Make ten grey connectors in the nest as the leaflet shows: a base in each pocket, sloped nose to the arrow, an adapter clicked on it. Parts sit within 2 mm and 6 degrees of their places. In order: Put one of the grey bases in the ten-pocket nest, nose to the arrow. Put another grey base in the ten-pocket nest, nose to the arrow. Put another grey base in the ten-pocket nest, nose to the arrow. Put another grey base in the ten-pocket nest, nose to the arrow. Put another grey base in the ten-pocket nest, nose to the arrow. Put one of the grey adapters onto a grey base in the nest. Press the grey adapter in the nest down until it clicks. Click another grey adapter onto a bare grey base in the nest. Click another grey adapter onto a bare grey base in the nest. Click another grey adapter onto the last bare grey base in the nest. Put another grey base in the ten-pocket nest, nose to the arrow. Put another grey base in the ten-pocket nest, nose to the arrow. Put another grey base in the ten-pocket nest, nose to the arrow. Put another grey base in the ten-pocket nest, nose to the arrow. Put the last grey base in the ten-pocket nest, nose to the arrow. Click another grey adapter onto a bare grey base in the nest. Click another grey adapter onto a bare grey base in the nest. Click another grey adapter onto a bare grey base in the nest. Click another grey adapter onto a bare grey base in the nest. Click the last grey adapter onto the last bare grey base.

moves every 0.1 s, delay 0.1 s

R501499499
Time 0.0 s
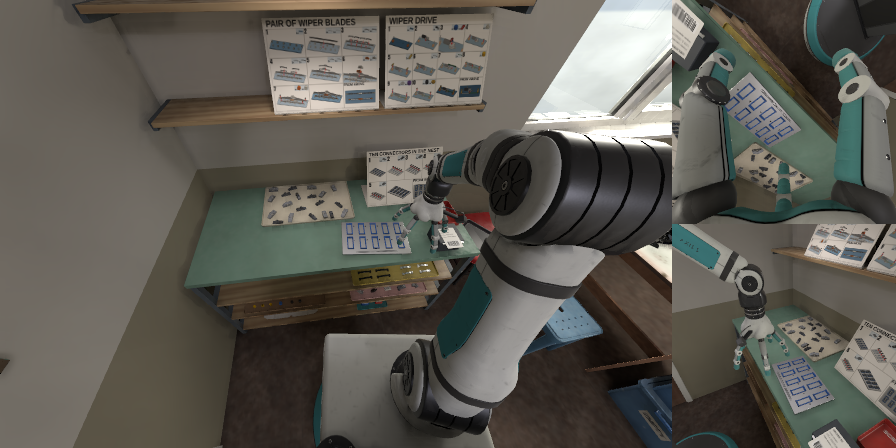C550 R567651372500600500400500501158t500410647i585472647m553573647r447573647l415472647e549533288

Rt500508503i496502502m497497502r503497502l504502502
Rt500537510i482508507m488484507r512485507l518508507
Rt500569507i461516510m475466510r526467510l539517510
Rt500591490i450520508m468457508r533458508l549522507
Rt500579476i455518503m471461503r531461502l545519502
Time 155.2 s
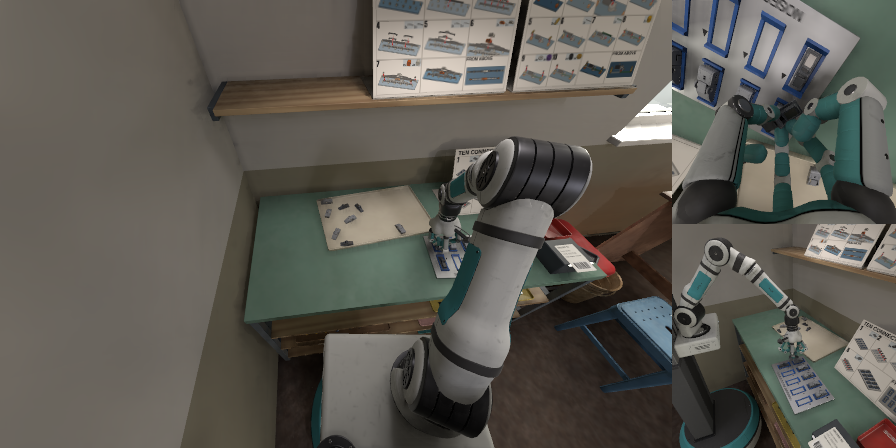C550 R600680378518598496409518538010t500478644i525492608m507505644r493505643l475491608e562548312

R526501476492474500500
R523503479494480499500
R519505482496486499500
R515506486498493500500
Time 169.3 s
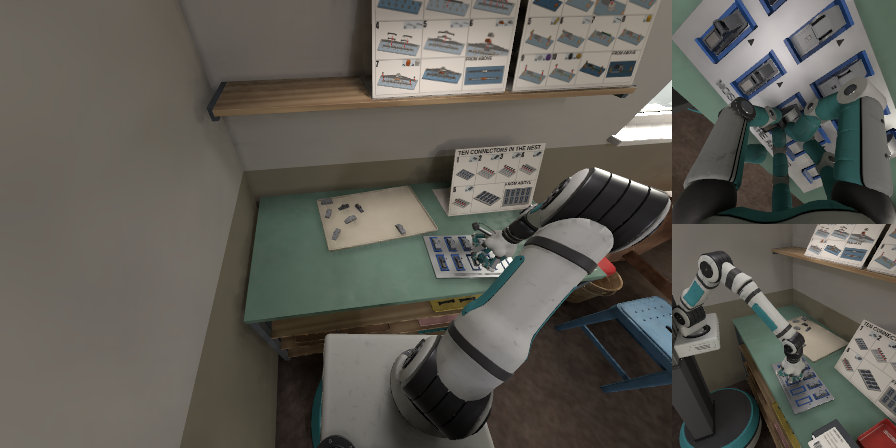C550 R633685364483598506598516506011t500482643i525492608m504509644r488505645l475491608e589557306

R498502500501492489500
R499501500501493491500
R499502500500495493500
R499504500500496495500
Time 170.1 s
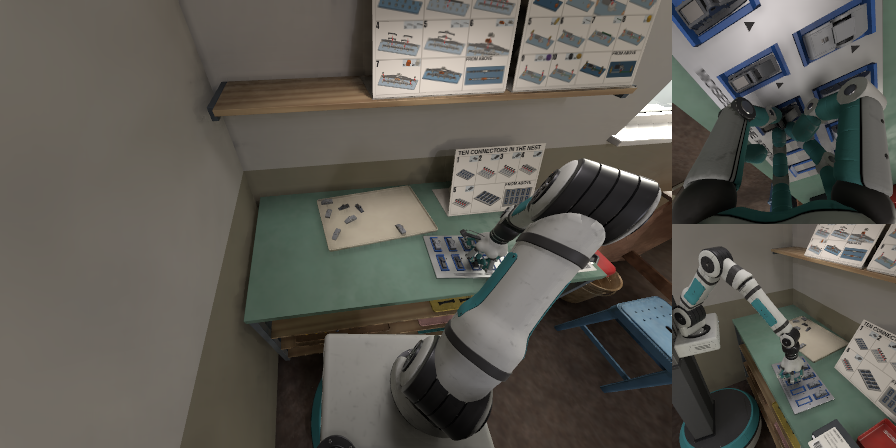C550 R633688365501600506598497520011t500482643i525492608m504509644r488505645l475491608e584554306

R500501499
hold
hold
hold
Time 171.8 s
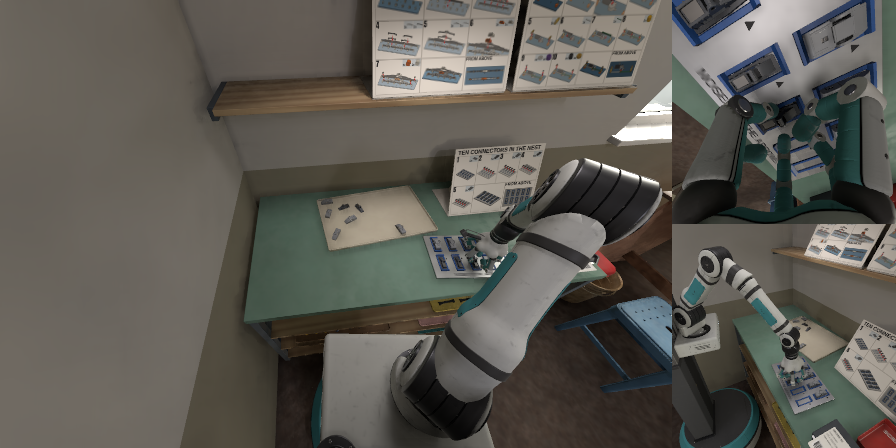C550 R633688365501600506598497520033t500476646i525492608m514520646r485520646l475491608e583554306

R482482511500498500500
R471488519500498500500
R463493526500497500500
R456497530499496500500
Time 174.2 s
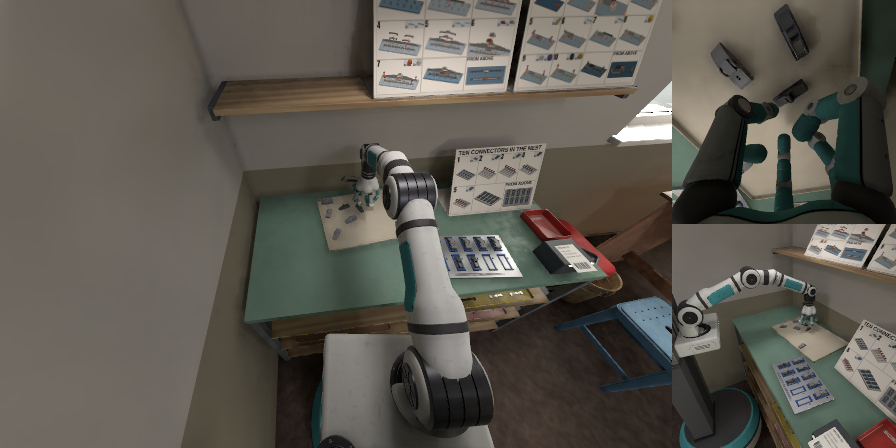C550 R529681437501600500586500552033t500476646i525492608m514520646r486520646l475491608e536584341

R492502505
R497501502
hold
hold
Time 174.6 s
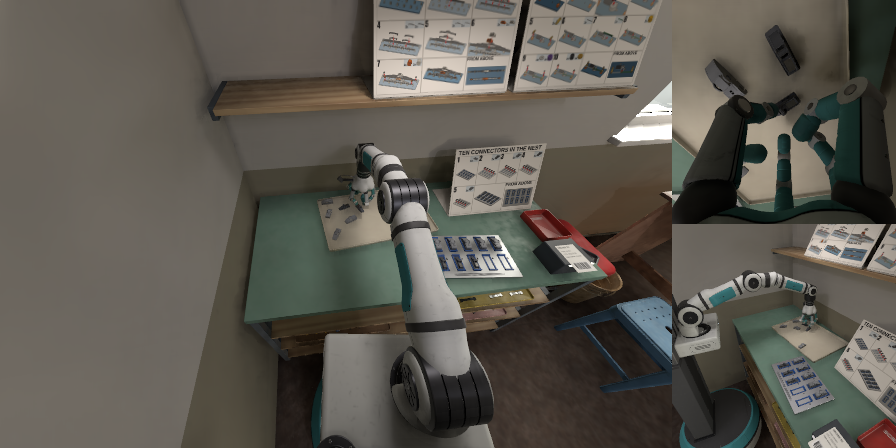C550 R525682440501600500586500552033t500476646i525492608m514520646r486520646l475491608e534589343

hold
hold
hold
R502499499
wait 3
R509496493500501500500
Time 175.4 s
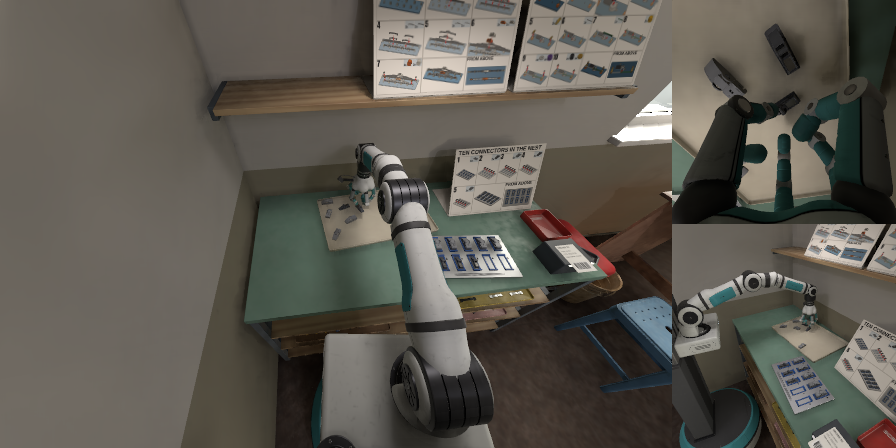C550 R525682440500600500586500552033t500476646i525492608m514520646r486520646l475491608e534589343

R518493486500503500500
R526492482501504501500
R530494478501505501500
R536496474500507500500
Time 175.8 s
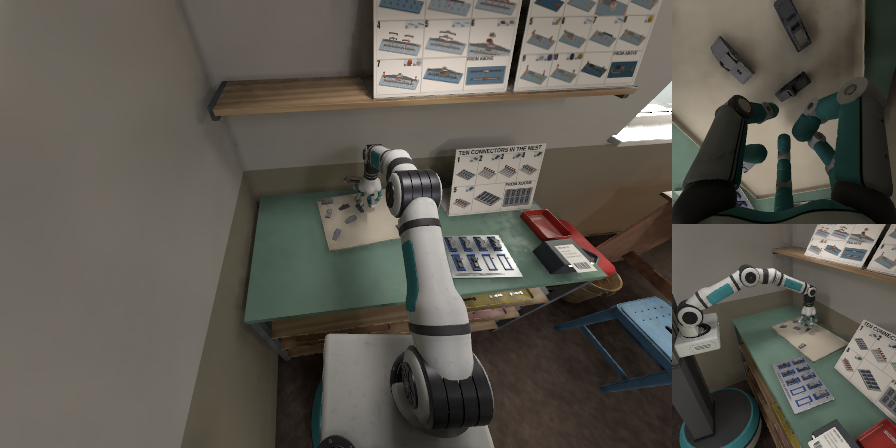C550 R531681436500600500587500549033t500476646i525492608m514520646r486520646l475491608e538581340

R541497471499508500500
R546498467500508500500
R550499464500508500500
R551499463500508500500
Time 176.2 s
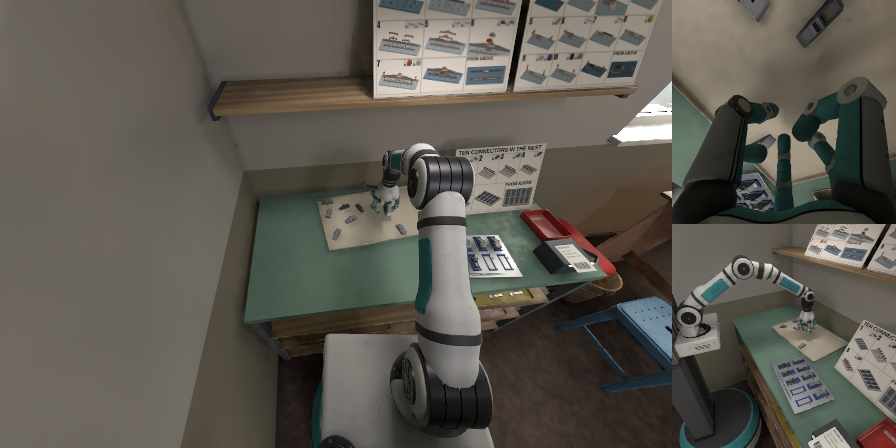C550 R551680422500600501593500538033t500476646i525492608m514520646r486520646l475491608e545569333

R552499463499509500500
R552498463499509499500
R551499463500508499500
R551499463500508500500
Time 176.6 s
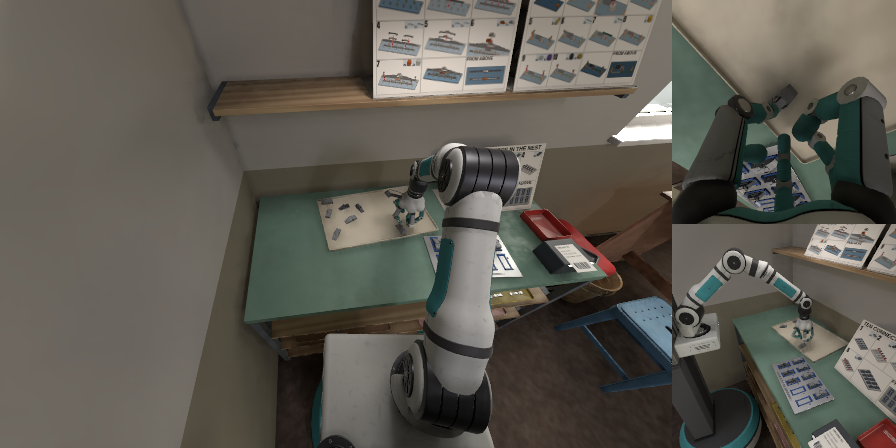C550 R570680408500600500596500527033t500476646i525492608m514520646r486520646l475491608e555559325

R551499463499509500500
R551499463499509500500
R551499463500508499500
R551499463500508499500
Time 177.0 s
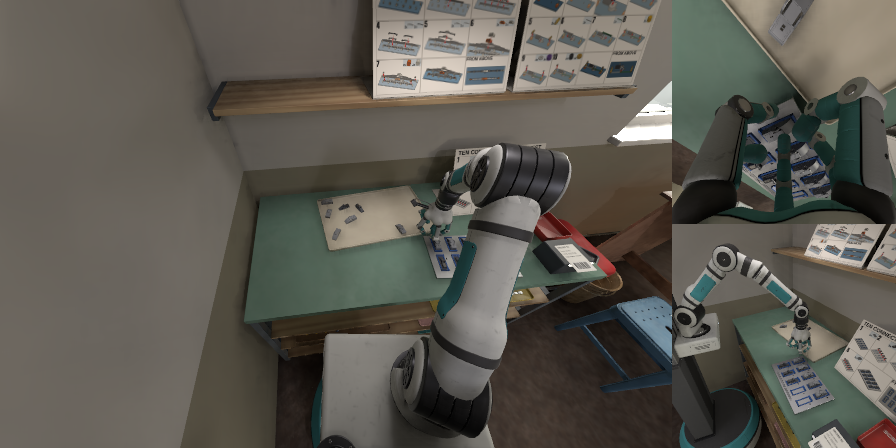C550 R595680391499600500599501513033t500476646i525492608m514520646r486520646l475491608e564554318

R550499464500508500500
R548499465499507500500
R544499467499506499500
R538499472500505499500
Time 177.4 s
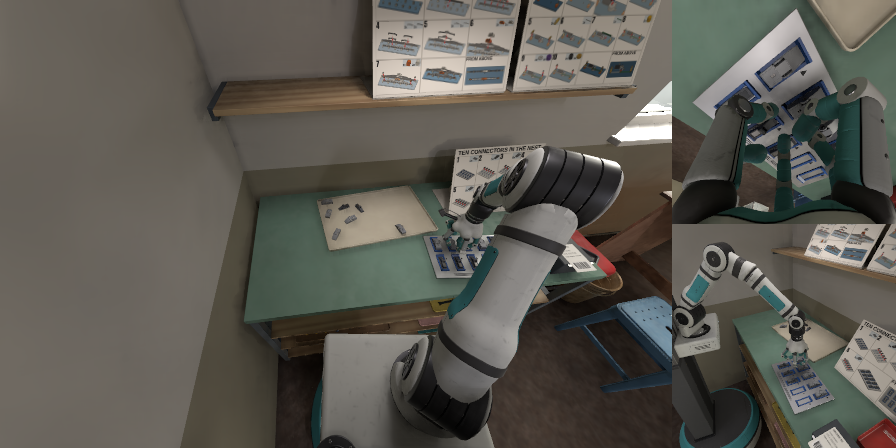C550 R616680376500600500600500502033t500476646i525492608m514520646r486520646l475491608e573552311

R533500476500503500500
R527500480
R521500484500501499500
R514499489
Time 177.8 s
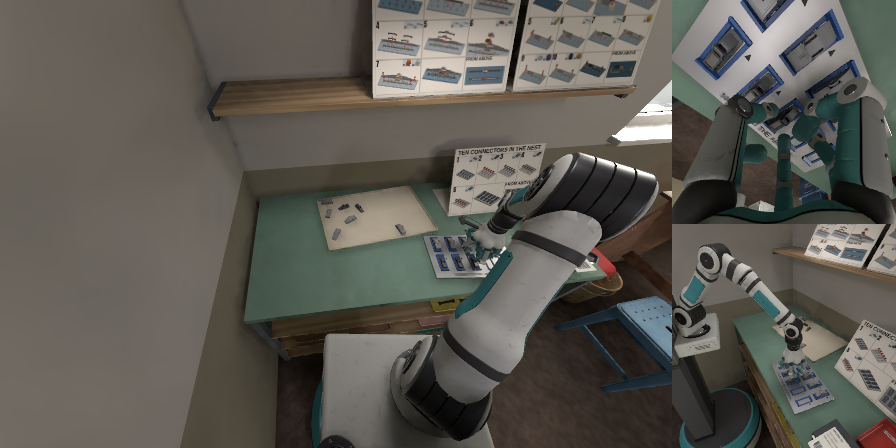C550 R629680366499600500600501498033t500476646i525492608m514520646r486520646l475491608e580552306

R509499492
R504499496
hold
hold
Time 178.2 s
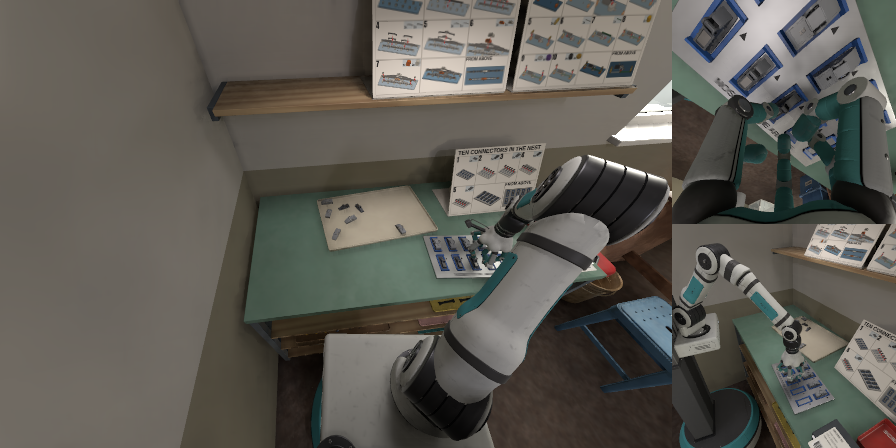C550 R633680364500600500600500497033t500476646i525492608m514520646r486520646l475491608e581552305

hold
hold
R499499499
R498499499
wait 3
R500508499
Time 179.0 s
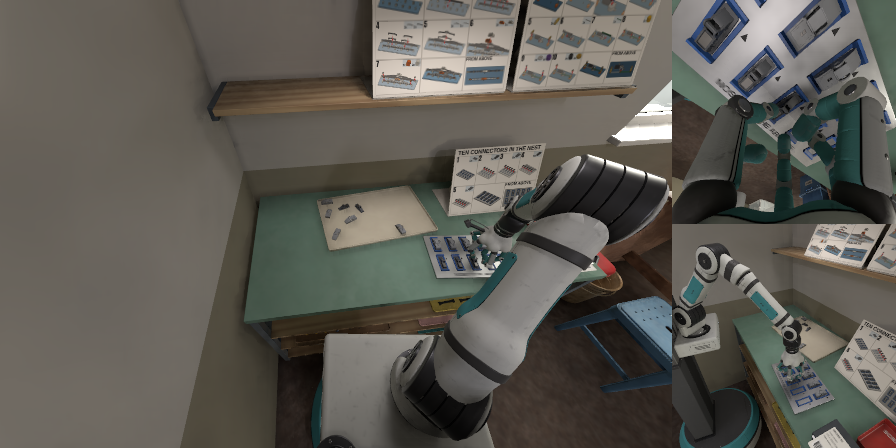C550 R632680364500600500600500497033t500476646i525492608m514520646r486520646l475491608e581552305

R500516500
R500518500
R500515499
R500510498
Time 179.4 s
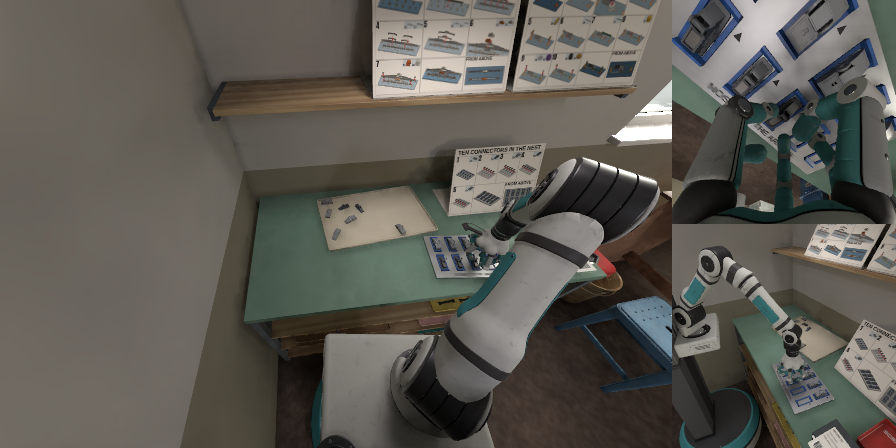C550 R632686364500600500600500497033t500476646i525492608m514520646r486520646l475491608e583554307

R499506499
R499502499
hold
hold
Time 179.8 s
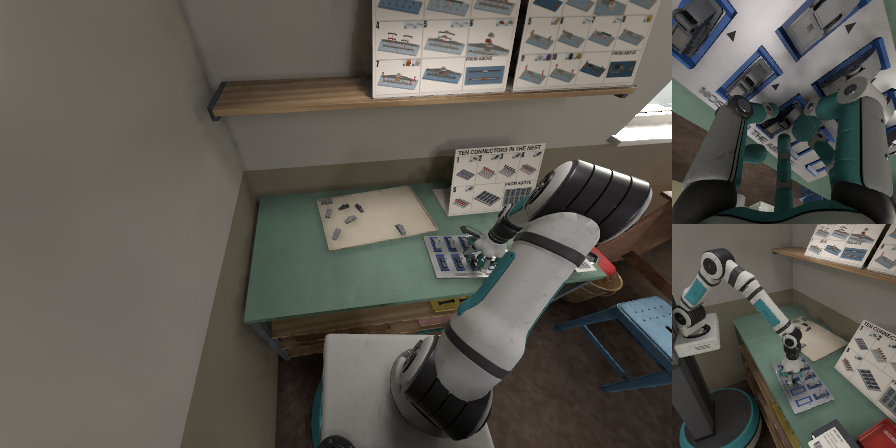C550 R632689364500600500600500497033t500476646i525492608m514520646r486520646l475491608e584556308

hold
Rt500510500m495493500r505493500
hold
Rm495493500r505493500
Rt500503500r503495500
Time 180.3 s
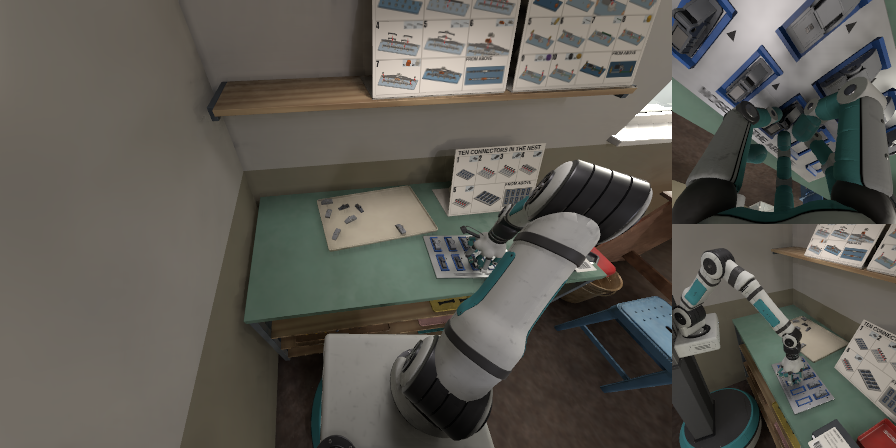C550 R632689364500600500600500497022t500483646i525492608m511516647r488516647l475491608e584556308

hold
Rt500502500m497496499r503496499
Rt500504500m497495499r504494498
Rt500505499m496494498r504493497
Rt500506498m496494498r504493496
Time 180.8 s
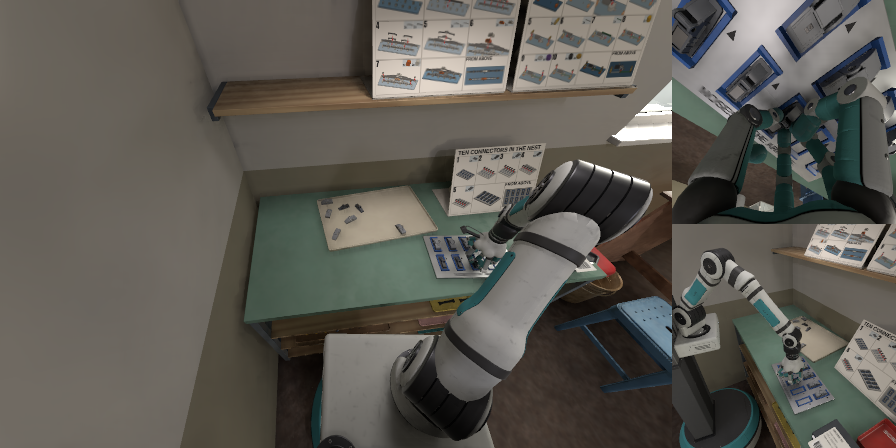C550 R633689364500600500600500497014t500485648i525492608m509512647r492512648l475491608e584556308

Rt500506497m496494497r504493495
Rt500507495m497495496
hold
R499498499
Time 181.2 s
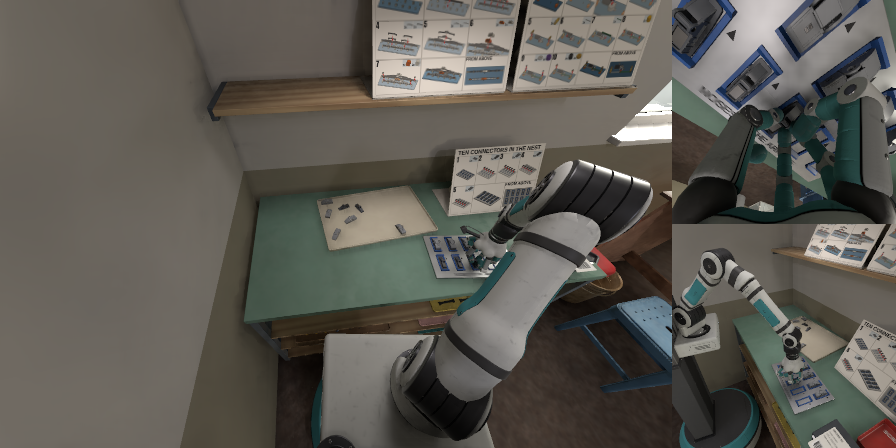C550 R633689364500600500600500497012t500485647i525492608m508511647r493511646l475491608e584556308

R499491499
R500484499
R500483500500499500500
R500489500500498500500
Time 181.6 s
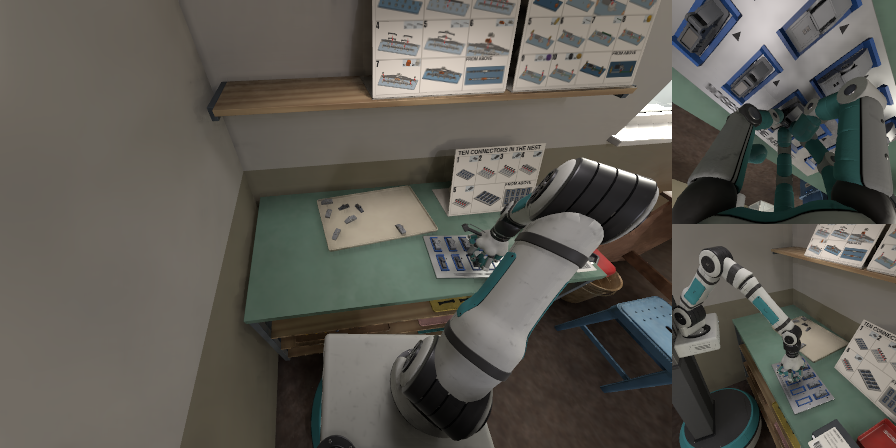C550 R633685364500600500600500497011t500485646i525492608m508511647r494510645l475491608e583554307

R500497500500497500500
R499503499500497500500
R499504499500498500500
hold
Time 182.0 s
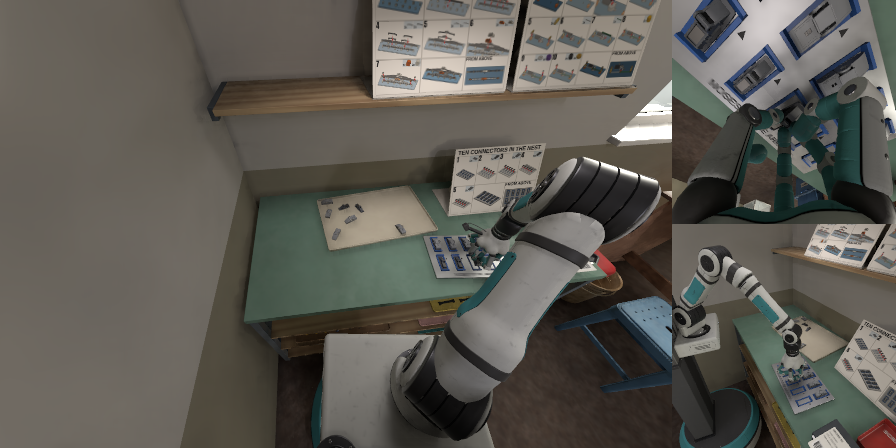C550 R632684364500600500600500502011t500485646i525492608m508511647r494510645l475491608e583554306

hold
hold
R499500500496500497500
R499501500492501493500
R498501501490501492500
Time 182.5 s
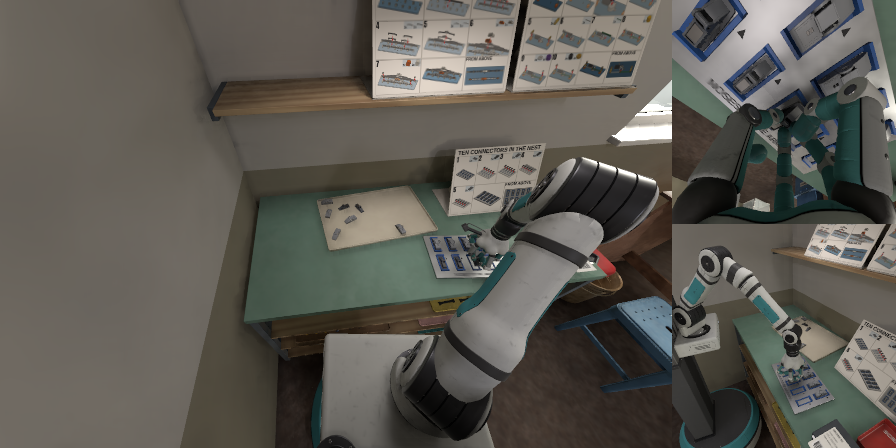C550 R633685364501600499600499502011t500485646i525492608m508511647r494510645l475491608e582554307

R499501501491501493500
R499501500492500494500
R499502499493500495500
R499504500495500496500
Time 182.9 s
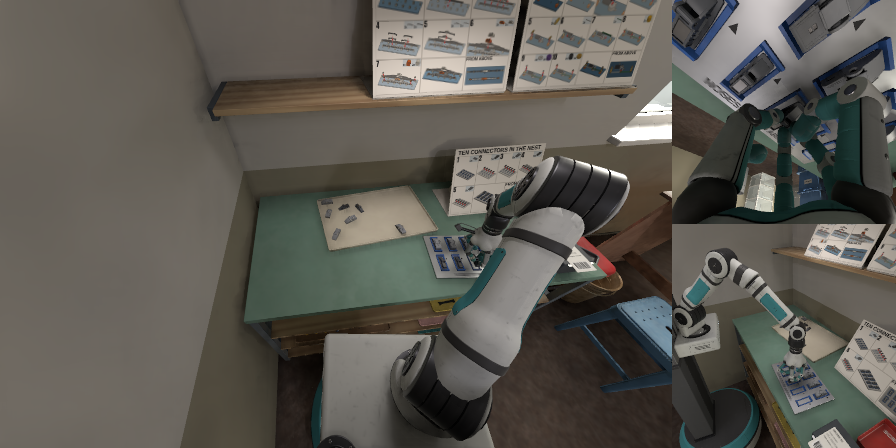C550 R632686364512598485599488502011t500485646i525492608m508511647r494510645l475491608e580557312

R499505500
R499505499499500499500
R500504498
R500502499
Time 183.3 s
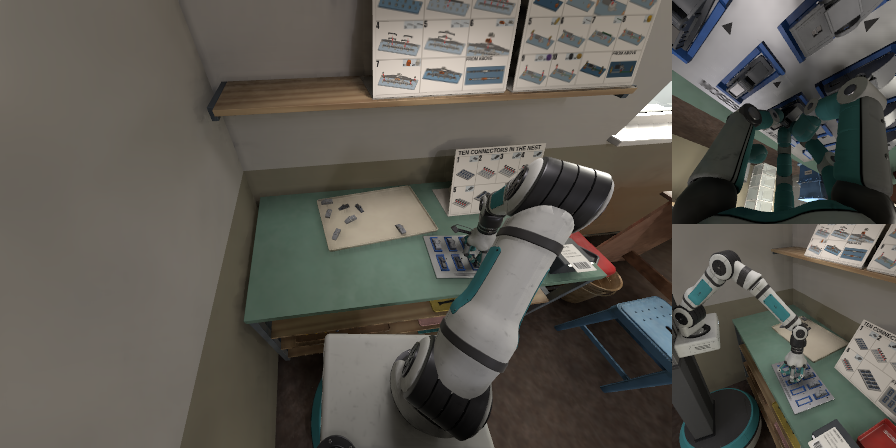C550 R632688364516597480599485502011t500485646i525492608m508511647r494510645l475491608e580559314

R500501499
hold
Rt500501500m501500500r498502502
Rr496504503
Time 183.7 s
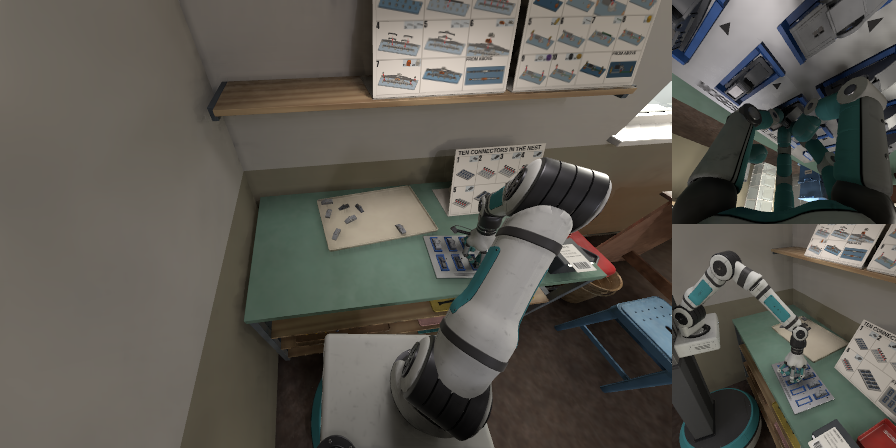C550 R633688364516597480599484502011t500485646i525492608m508511646r493510645l475491608e580559315

Rt500502500m502501501r494506504
Rt500492500m506507500r494507500
Rt500489497r495507500
Rt500489497m505507500r495507500
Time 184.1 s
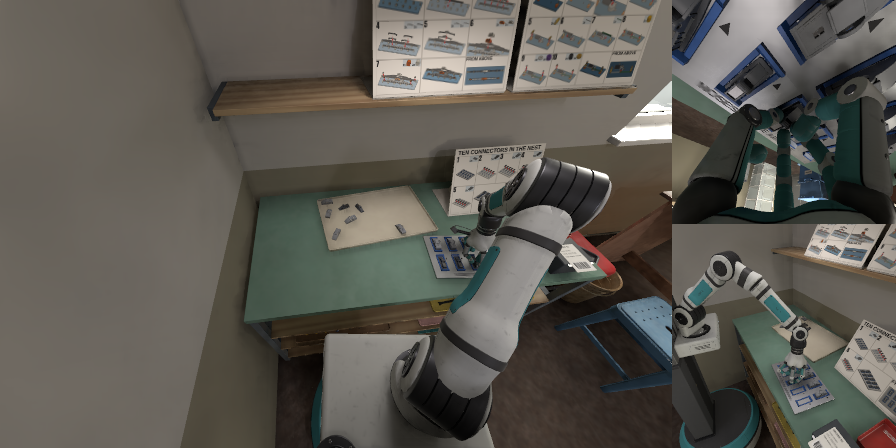C550 R632689364516597480599484502018t500484647i525492608m510514647r489515648l475491608e580559315

Rt500488497m503504500r498504499
Rt500496501m501502500
Rt500501502
Rt500505503
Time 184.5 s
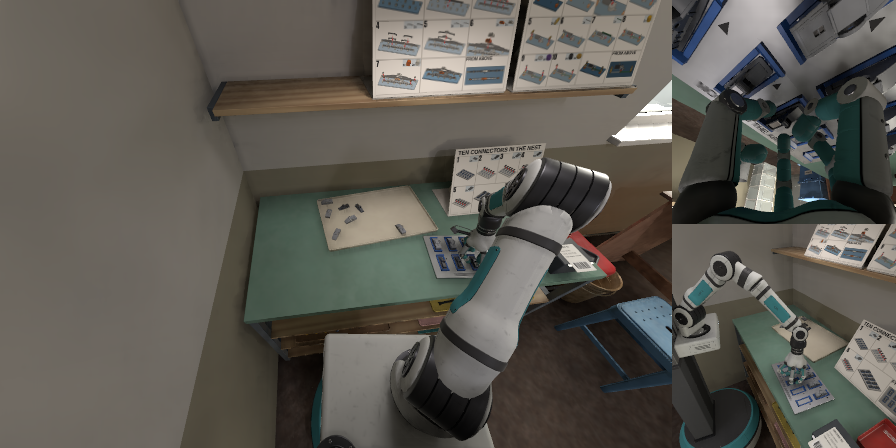C550 R632689364516597480599484502037t500470644i525492608m514520647r486520647l475491608e580559315

hold
hold
Rt500501500
hold
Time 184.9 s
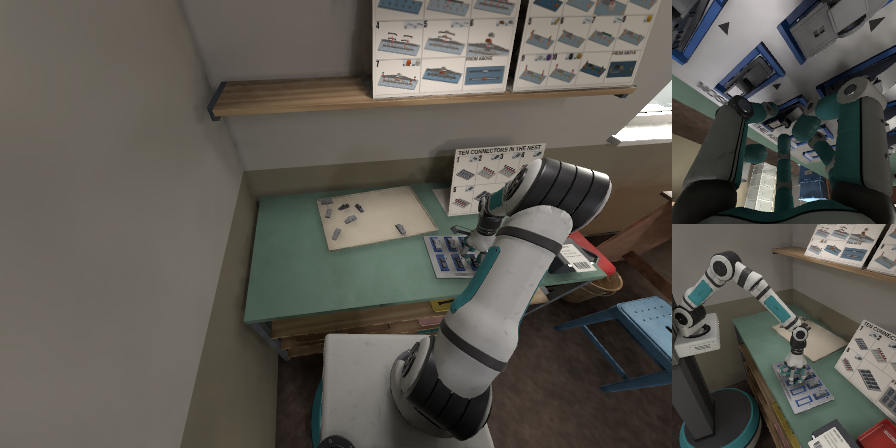C550 R632689364516597480599484502033t500475647i525492608m514520647r486520646l475491608e580559315

hold
R499489499
R498480500
R491478505501499501500
R482483512501498501500
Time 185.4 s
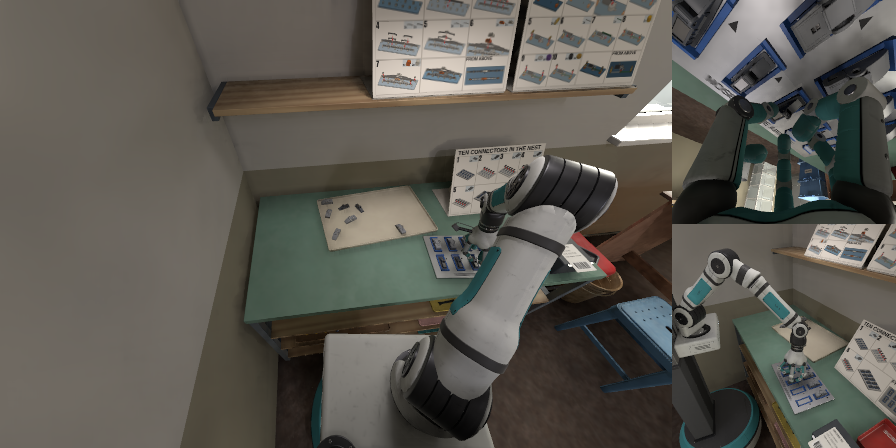C550 R632684364516597480599484502033t500475647i525492608m514520647r486520646l475491608e579557313

R471489519500497502500
R463494525501495502500
R457498530502494503500
R453499532502493504500
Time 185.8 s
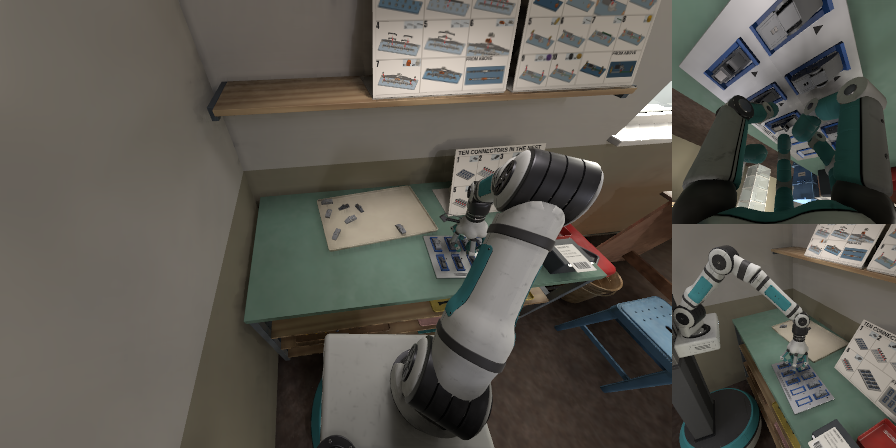C550 R619680374514597482599487508033t500475647i525492608m514520647r486520646l475491608e573555314

R451499533502492504500
R451499534502492504500
R451499533503492504500
R452499533503492504500
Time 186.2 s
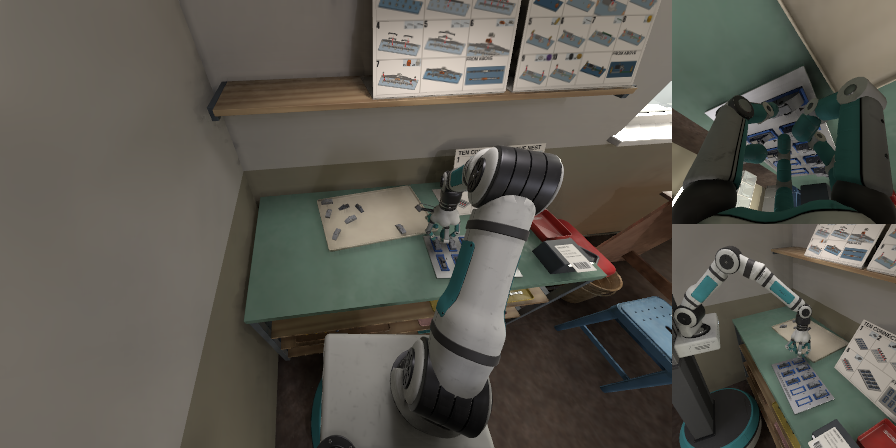C550 R598680389511598486598492519033t500475647i525492608m514520647r486520646l475491608e565556320

R452499533503492504500
R452499534503492504500
R452499533503492503500
R452500533503492503500
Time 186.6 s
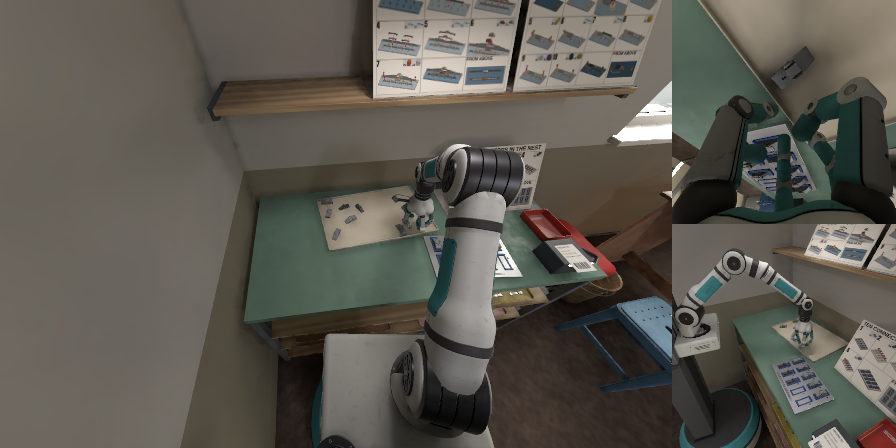C550 R577680403507599491595496531033t500475647i525492608m514520647r486520646l475491608e557560325

R452500533503492504500
R452499533503492504500
R452499533503492503500
R452499533503493503500
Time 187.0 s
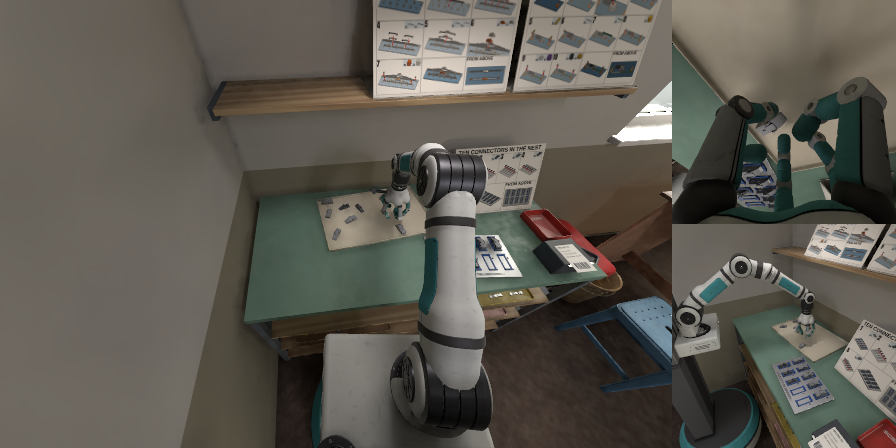C550 R556680418504600495591499542033t500475647i525492608m514520647r486520646l475491608e549566331

R455500532503494503500
R459500529503494502500
R464501525502495502500
R469501521502497501500
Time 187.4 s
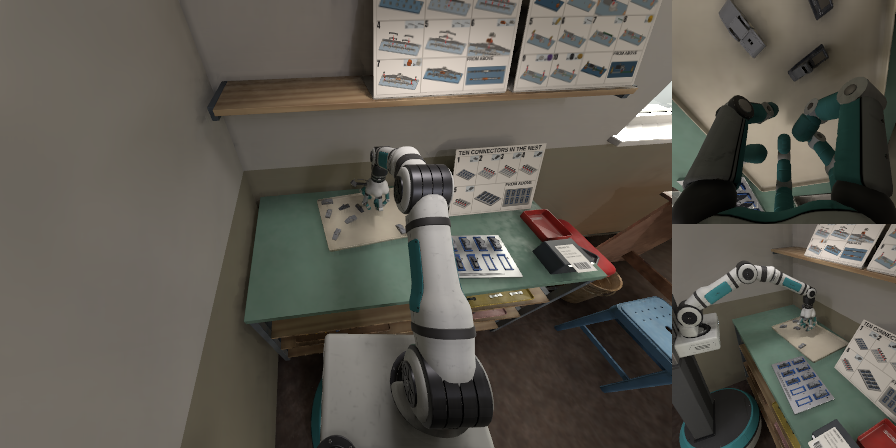C550 R536680432501600499586500550033t500475647i525492608m514520647r486520646l475491608e541576338

R476503517
R481503513
R487504508
R492502505
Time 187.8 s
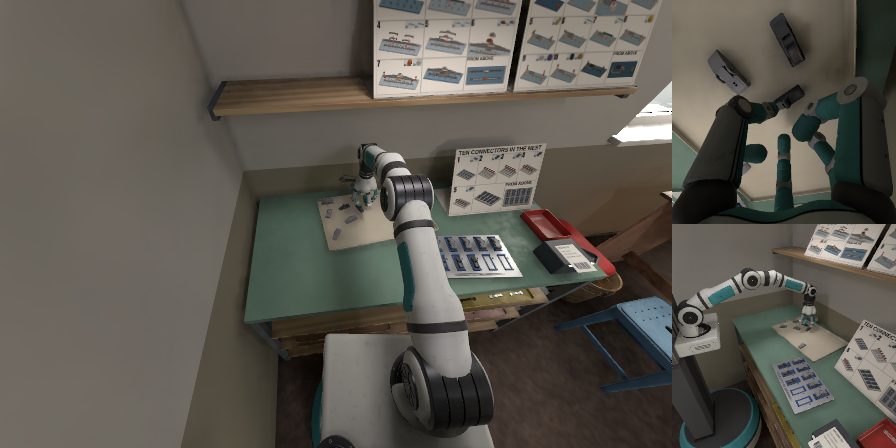C550 R526682439501600500586500552033t500475647i525492608m514520647r486520646l475491608e535586342

R497501502
hold
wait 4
R502498499
R503498499
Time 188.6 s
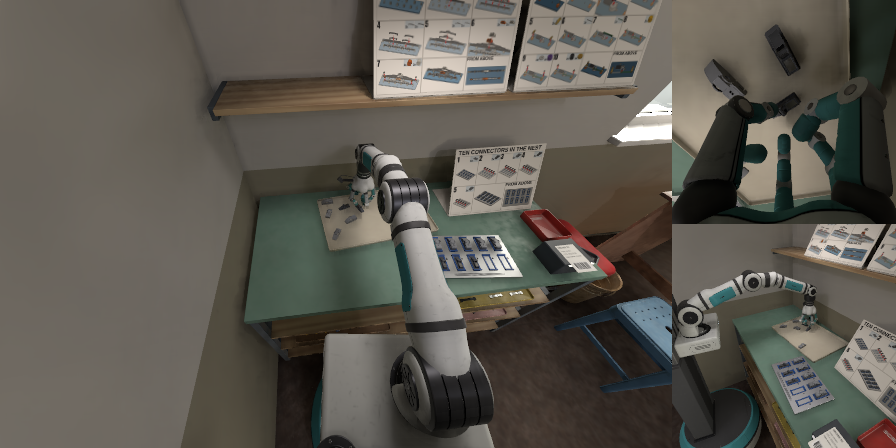C550 R525682440501600500586500552033t500475647i525492608m514520647r486520646l475491608e534589343

hold
R501499499
hold
R501501499
R501508499
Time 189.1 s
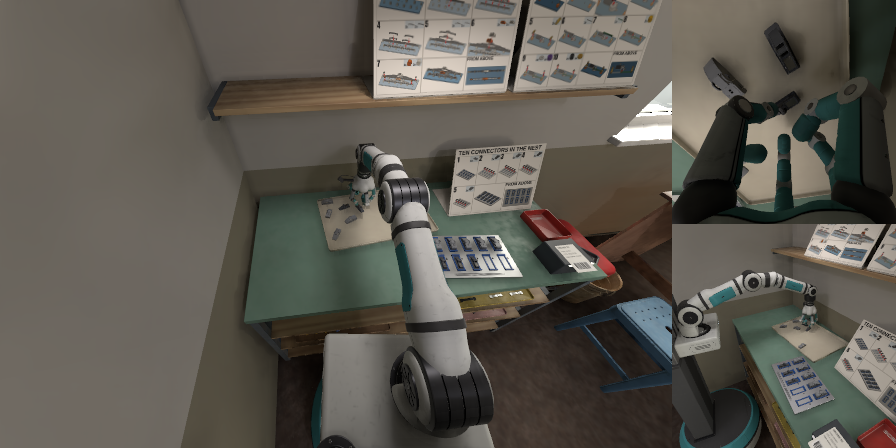C550 R525682440501600500586500552033t500475647i525492608m514520647r486520646l475491608e534589343

R501515499
R500517498
R500514498
R500509499
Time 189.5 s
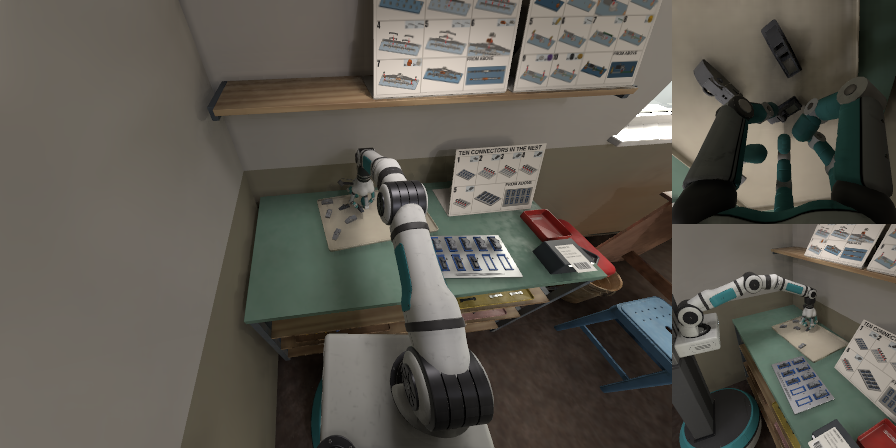C550 R525688440501600500586500552033t500475647i525492608m514520647r486520646l475491608e534592344

R501506499
hold
hold
hold
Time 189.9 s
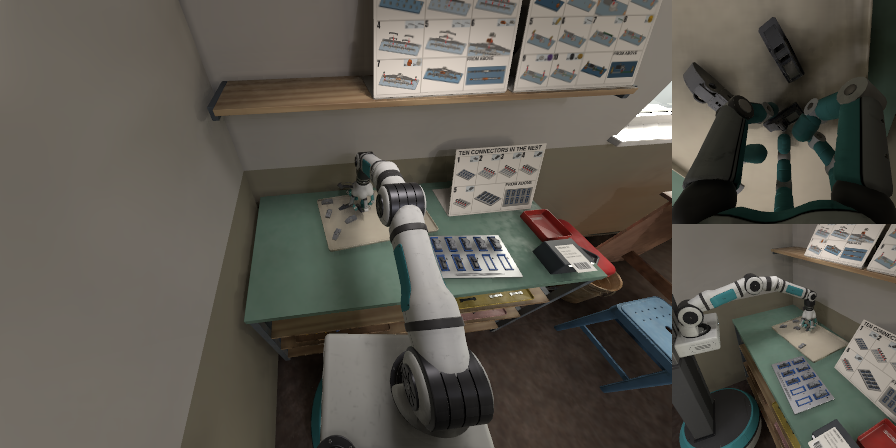C550 R525691440501600500586500552033t500475647i525492608m514520647r486520646l475491608e534594344

Rt500510500m495493500r505493500
hold
Rm495493500r505493500
Rm497495499r503495500
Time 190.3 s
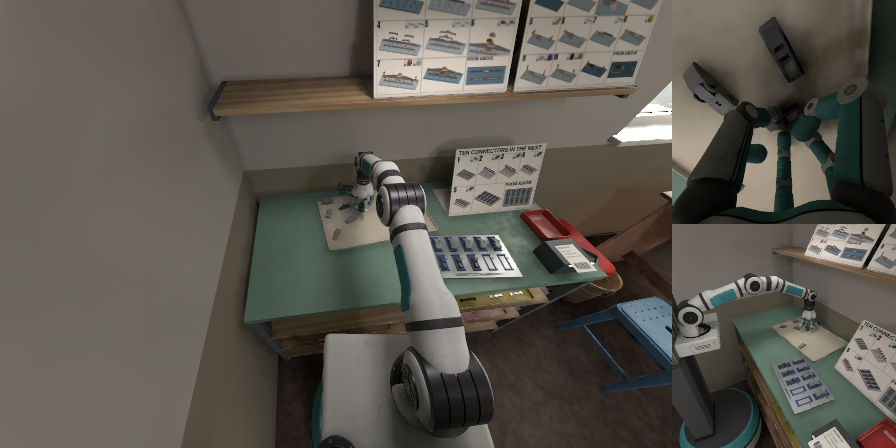C550 R525691440501600500586500552020t500484647i525492608m511515647r489515646l475491608e534593344

Rt500502500
Rt500503499m498497499r503496500
Rt500504498m497496499r503495499
Rt500505497m497495499r504494498
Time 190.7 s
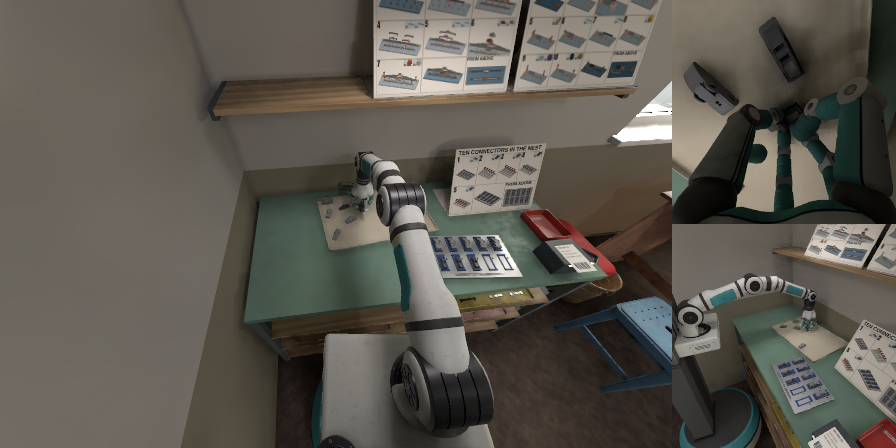C550 R525691440501600500586500552015t500485647i525492608m509513647r491513648l475491608e534593344

Rt500506497m496494498r504493497
Rt500507496m496494497r504493496
Rt500508495m497494496r503493495
hold
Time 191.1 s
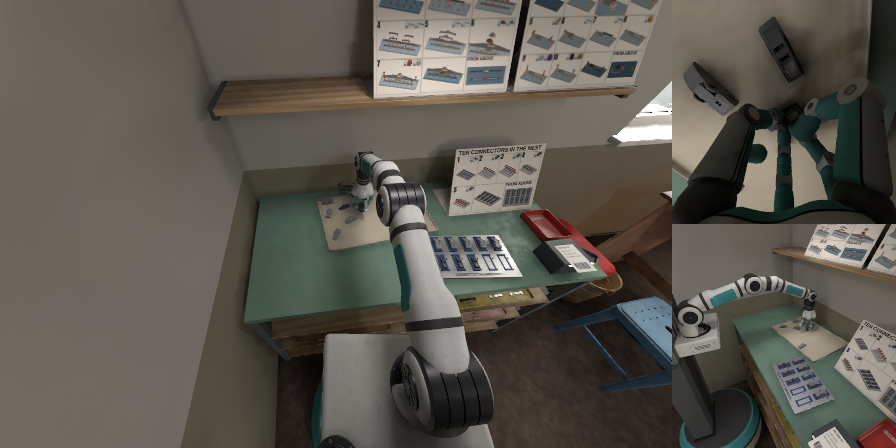C550 R525691440501600500586499552013t500485647i525492608m508511648r492511648l475491608e534593344

R501498499
R501489499
R502480498500499501500
R509475494500495501500
